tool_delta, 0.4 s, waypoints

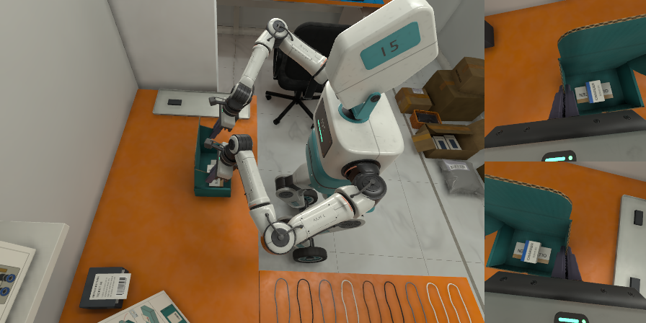R -77 901 709, -42 91 -2, -5 0 100, 2. L -78 901 495, -42 91 1, 4 0 100, 2. Base. Camera 1793, 5 84 54, 100 -5 0

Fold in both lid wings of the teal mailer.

R479493509495527514498 L479507509505527486498 B500500500
